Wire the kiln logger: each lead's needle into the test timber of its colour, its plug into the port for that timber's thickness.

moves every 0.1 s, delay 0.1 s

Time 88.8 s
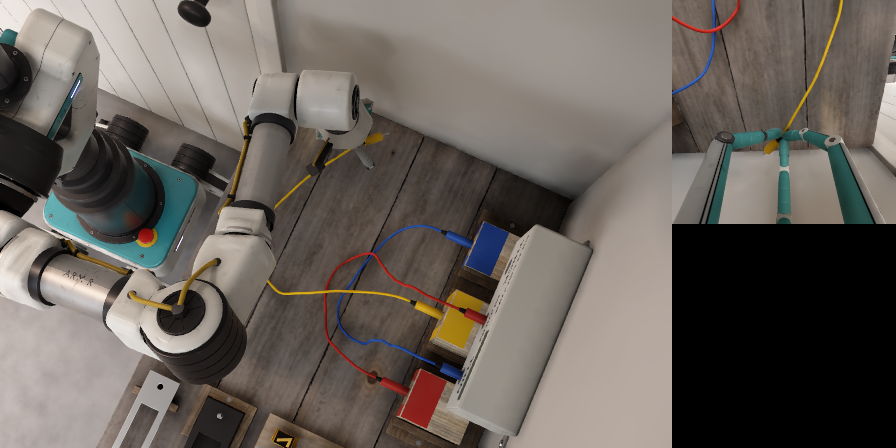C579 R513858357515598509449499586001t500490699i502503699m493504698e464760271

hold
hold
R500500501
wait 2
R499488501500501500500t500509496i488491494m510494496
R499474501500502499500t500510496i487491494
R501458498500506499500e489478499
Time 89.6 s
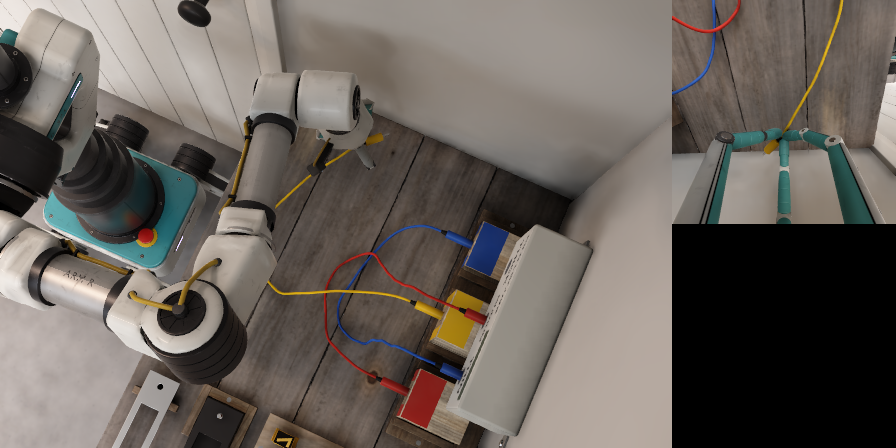C579 R513857357515598509450499587001t500490699i502503699m493504698e463759271

R502449495499510499500m510494496
R505445487499515499500
R508445479500519498500
R512451469500522498500e479476488
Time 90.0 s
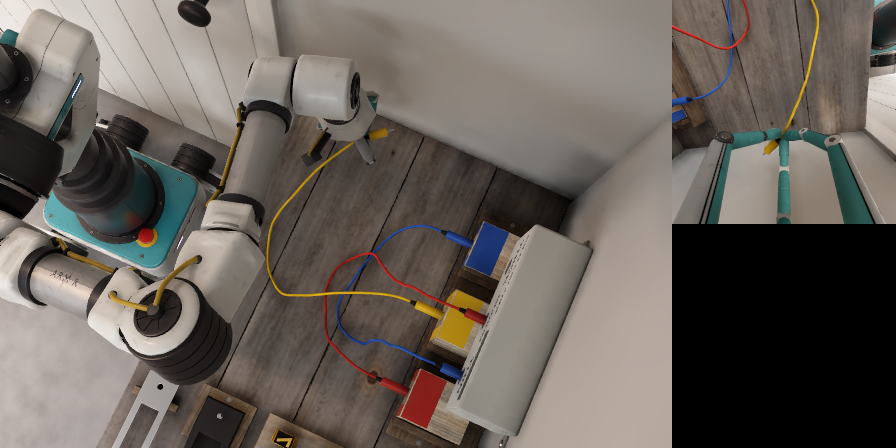C579 R514840354517598507461500592001t500490699i502502699m494504698e457749269

R515458462500523498500e480480487
R517466459500522498500e481484486
R519472456500522498500e484489487
R521476454499522498500
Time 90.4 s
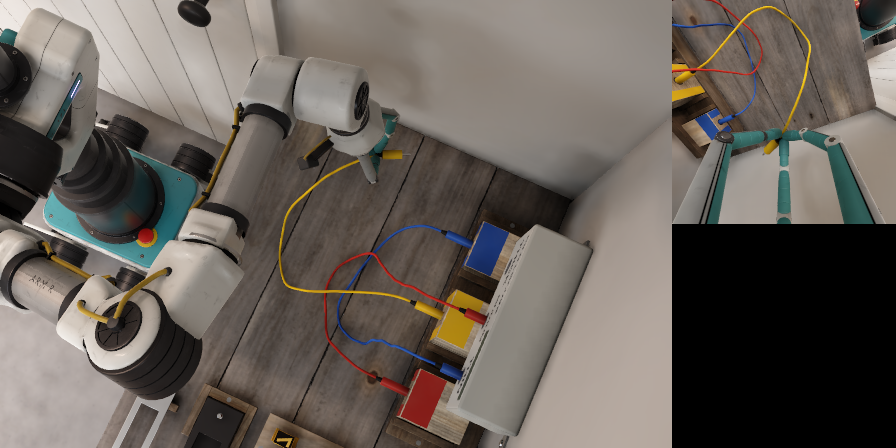C579 R520825340521598502487500599001t500490698i502502699m494504698e450742264

R524477452499523498500
R528479453499522497500
R534482453499520497500e497501495
R539487457499515498500e504505500
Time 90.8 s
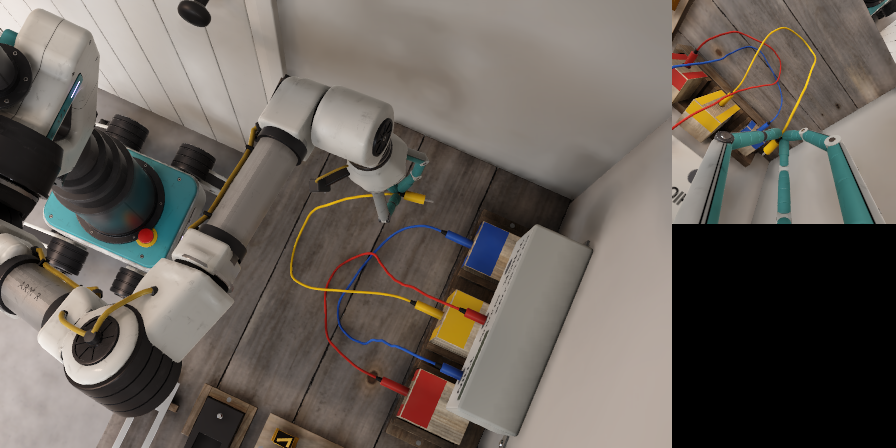C579 R529818323523597496514500599001t500490698i502502699m493504698e447741261

R541492464500510499500e510509504
R538498473e515512507
R534501481
R527502487499501499500
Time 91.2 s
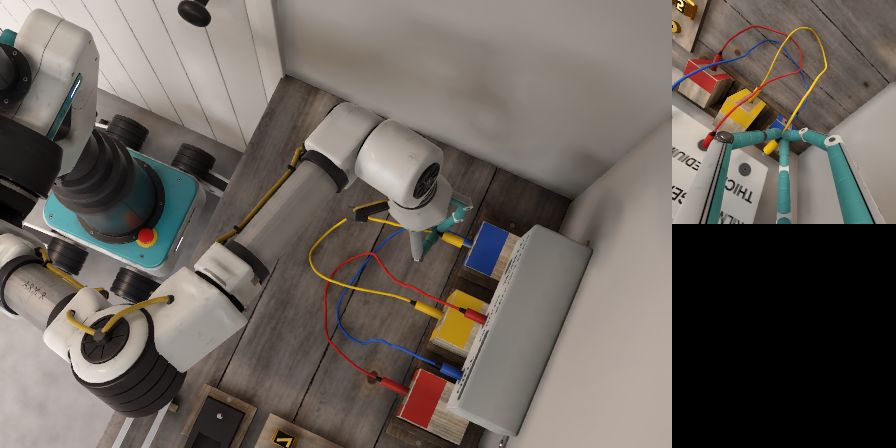C579 R543816310523597494526500597001t500490698i502502699m493504698e451744263

R520501492
R512500496
R505499499
hold
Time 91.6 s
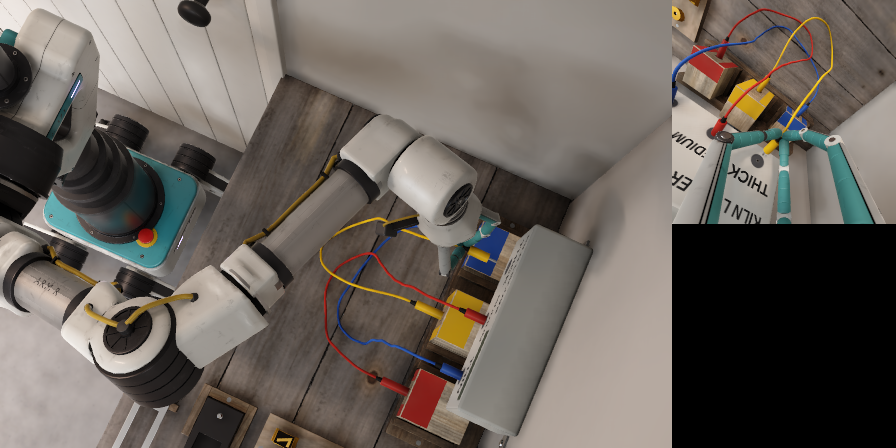C579 R550816307524597493526500596001t500490698i502502699m493504698e453747265

hold
hold
hold
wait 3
R500498501t500512496i485490493m512493495
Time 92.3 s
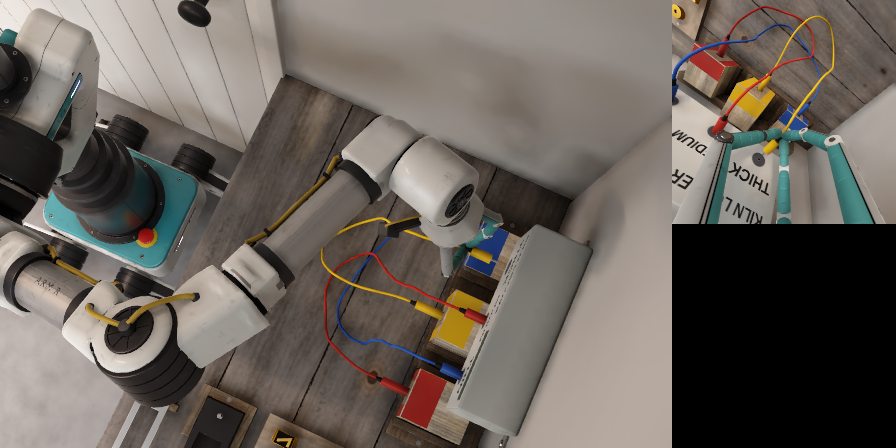C579 R550816307524597493526500596001t500490698i502502699m493504698e453747265

R502498500
R504498500500499499500m512493495
R506499499
R506499499
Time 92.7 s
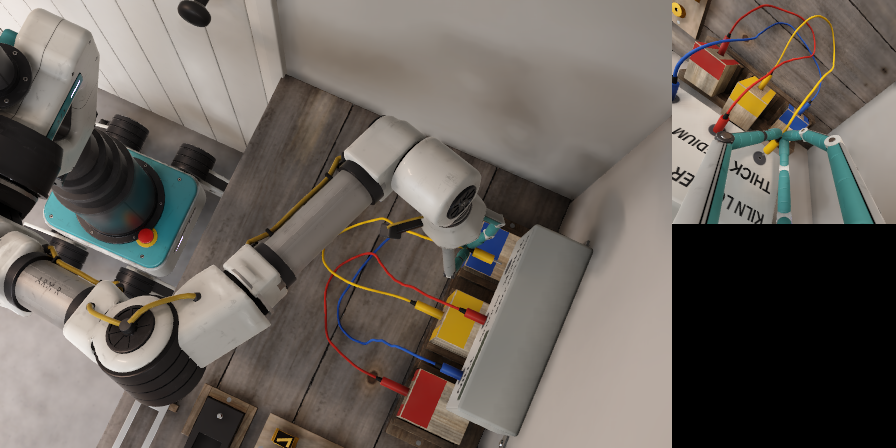C579 R551816307525597493526500597000t500490699i502502699m494504697e454747265

R506499498
R506499499
R506498498
R506498498
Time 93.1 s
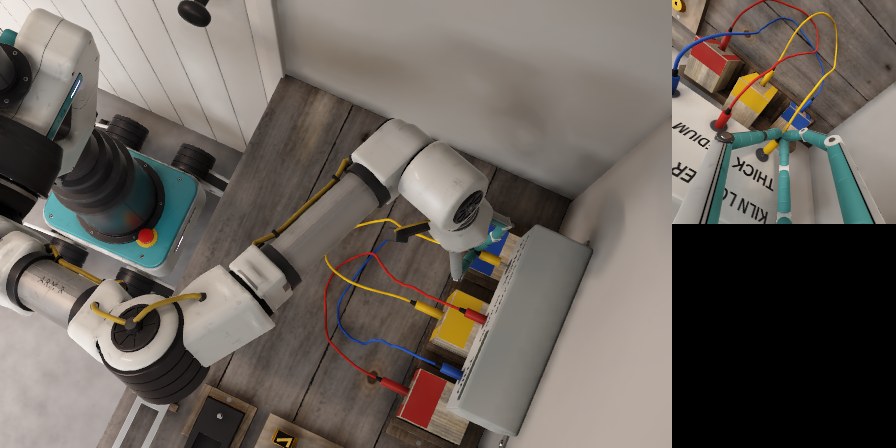C579 R554816306525597493525500597000t500490699i502502699m494504697e455748266

R505498499499500498500
R504499499t500514495i482489491m514491494
Rt500516494i480487489m517490492
Rt500518493i478486488m519489491
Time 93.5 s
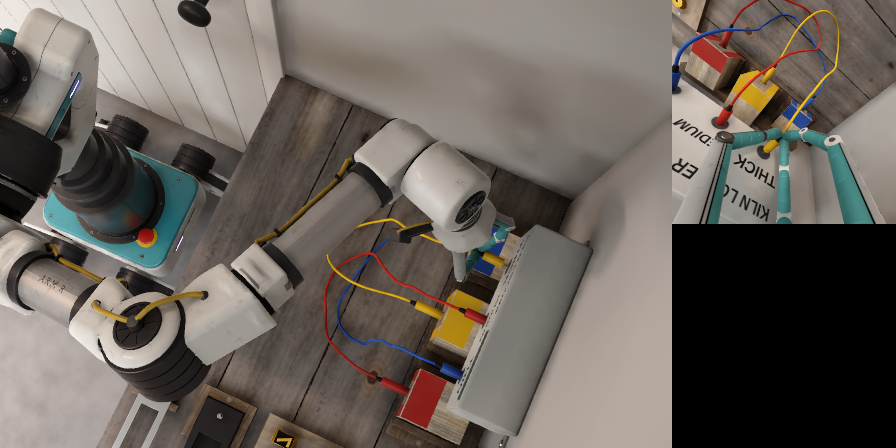C579 R555816305526596493525500597000t500490699i502502699m494504697e455749266

hold
hold
R503499499
R506499498499501498500
R508499497499501497500
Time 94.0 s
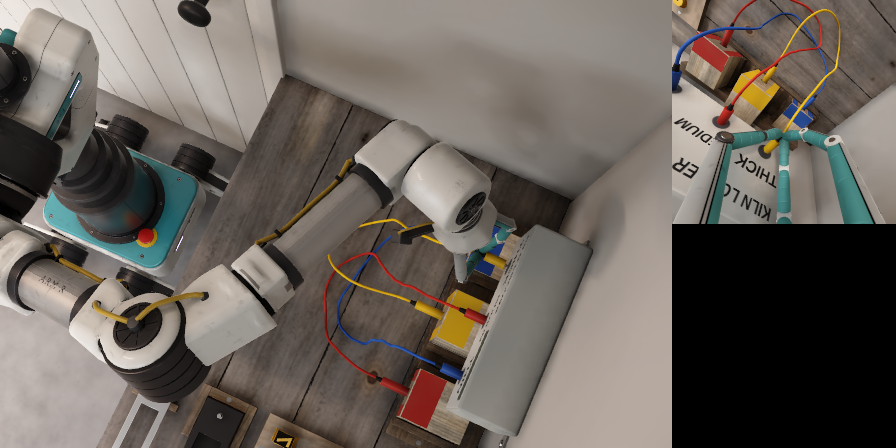C579 R555816305526596493525500597000t500491698i502503699m494504697e456749266

R509499496498500497500e500500502
R510499494
R512499493499500498500
R513499493m518488491
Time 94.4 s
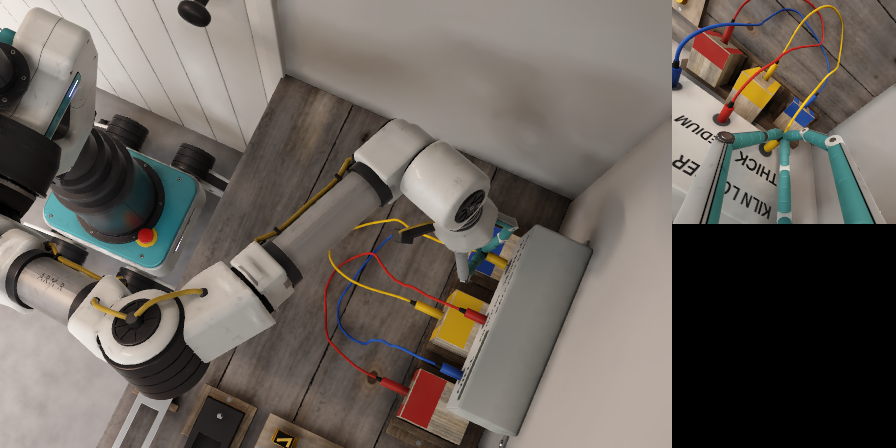C579 R557816305528596492525501597000t500492698i504504699m497505697e456749267

R513499493t500514495m512489493
Rt500507498i481488492m505492497
Rt500504499i485491494m500495499
Rt500502500i488493495m497496500
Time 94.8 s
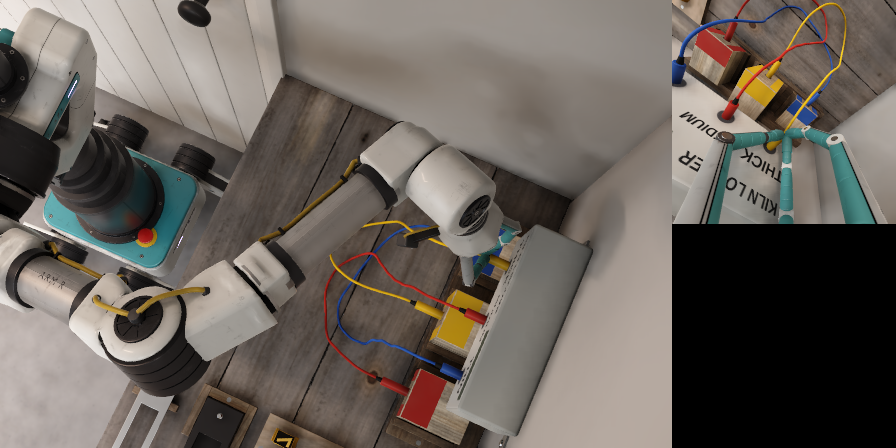C579 R558816304528596492525501597000t500494697i507504700m501505696e456749268

hold
hold
R509501497
R505501499
R500501501t500502500m500497500
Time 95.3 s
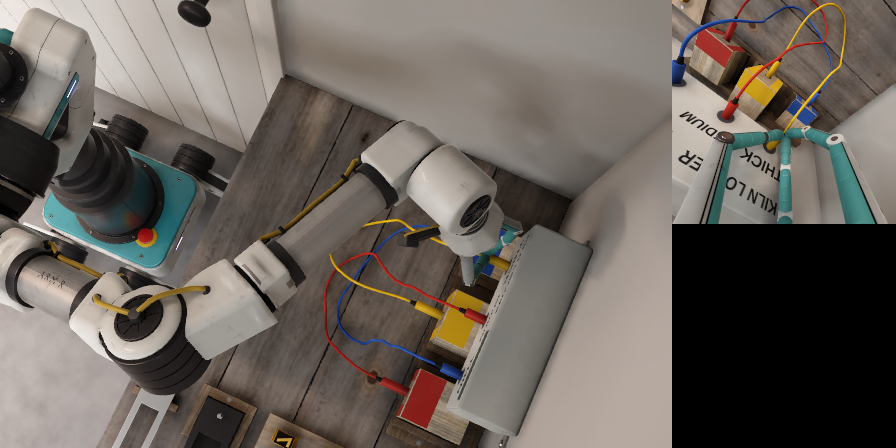C579 R558815304528596492526501597000t500493697i507505701m498504696e457749268

R498501501t500498501i493496497m496499501
R497501501t500492502i503502498m490503502
R496501502t500488502i511505499m485506503
R494500502t500489502i513506500m485506503
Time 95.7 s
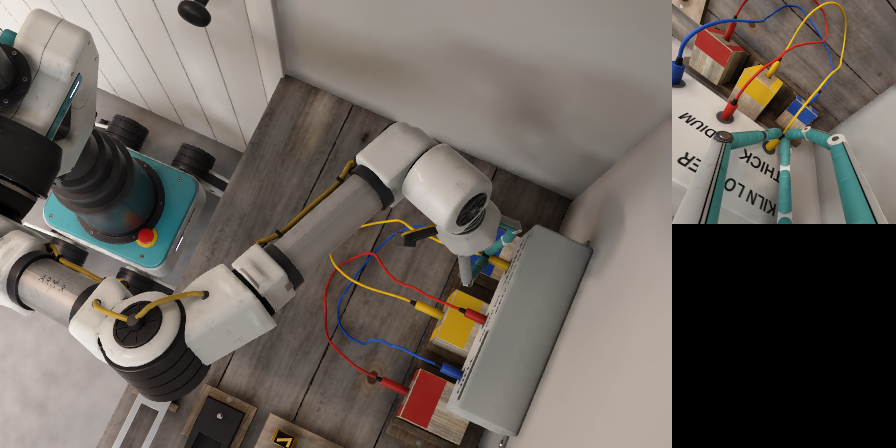C579 R558816304529595492526501597013t500485699i510506699m490507698e455749266

R492499503m489504502
R490497505t500498500i503502500m497501500
R487492507m501500500
R484486509e492489499
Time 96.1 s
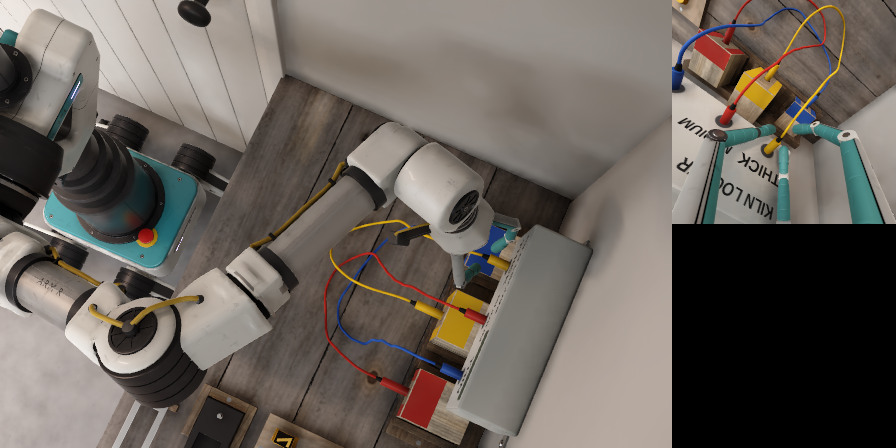C579 R555816305530595492526501597030t500479700i519511699m481511700e453747264

R477478512
R471472515t500497500i502501500m498501500
R464467518t500492500i507504500m493504500
R461464519t500489500i510506500m489506500e480478497
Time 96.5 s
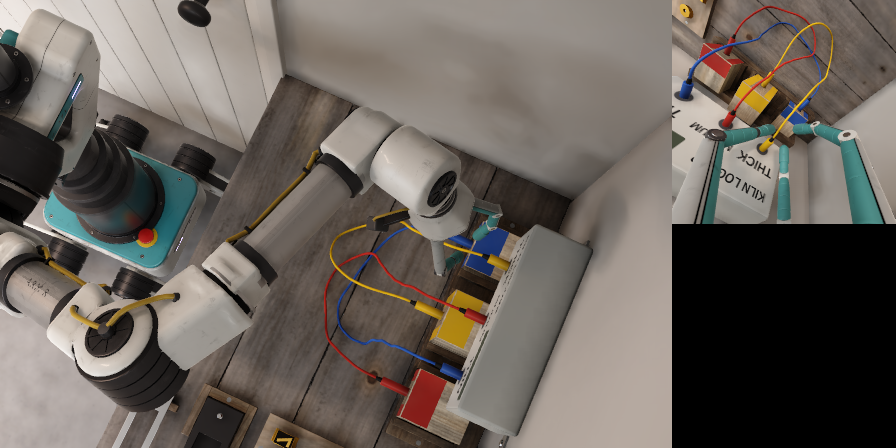C579 R546807309530595491526501597036t500475700i521512699m479512700e448741263

R460466519m492505500e479478498
R463470518t500496500e481480499
R468476516e484485499
R475481513
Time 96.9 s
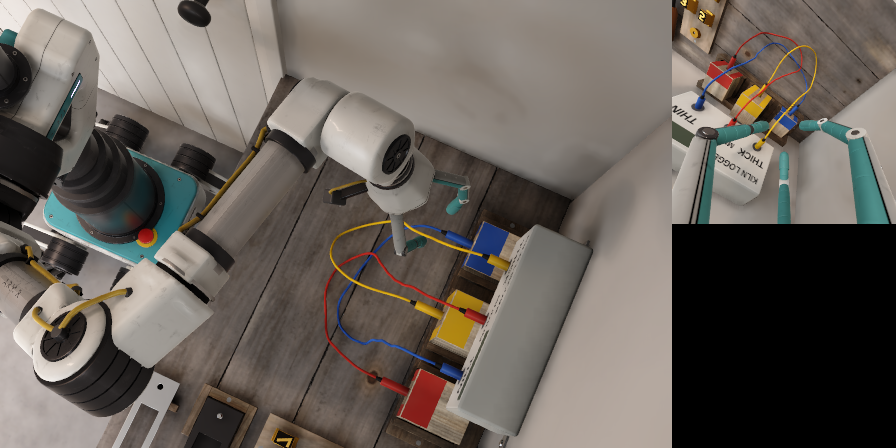C579 R533796314530595491526501597054t500467700i529517700m471517700e440733262

R484487509
hold
hold
hold
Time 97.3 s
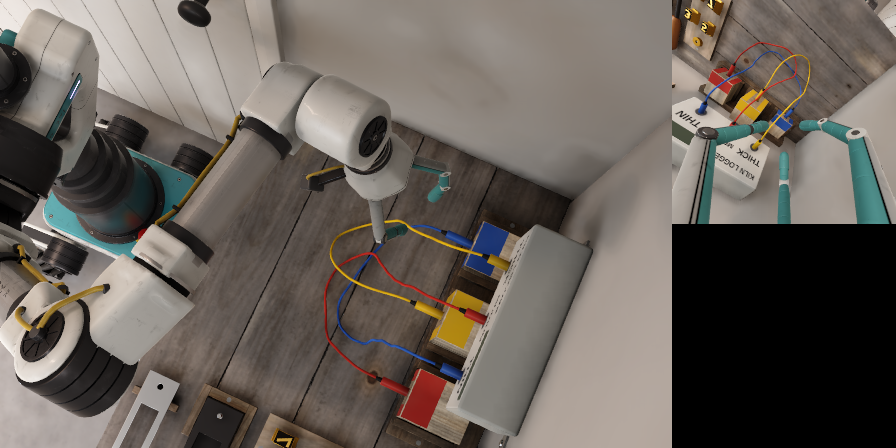C579 R529793316530595492526501597054t500467700i529517700m471517700e438731262

hold
hold
hold
hold
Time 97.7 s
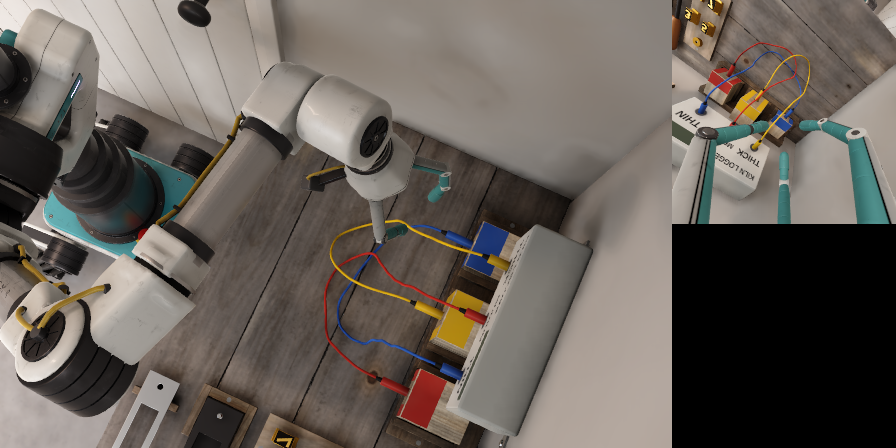C579 R529793316529595492526501597054t500467700i529517700m471517700e438731262

hold
hold
hold
hold
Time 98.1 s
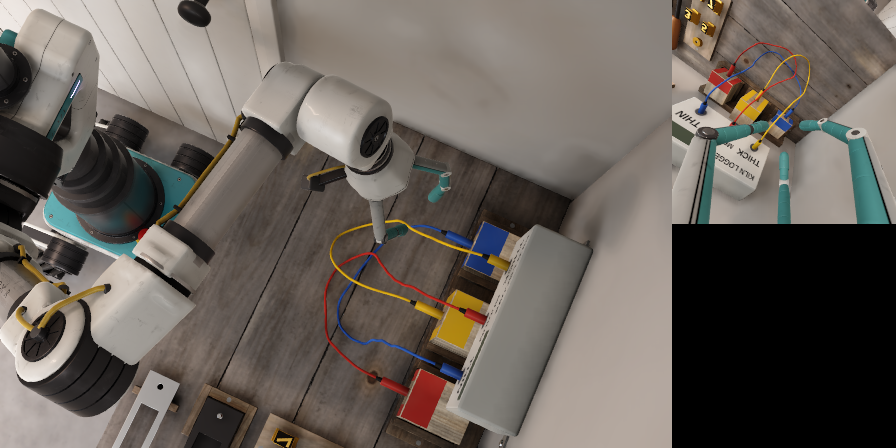C579 R529793316529595492526501597054t500467700i529517700m471517700e438731262

done
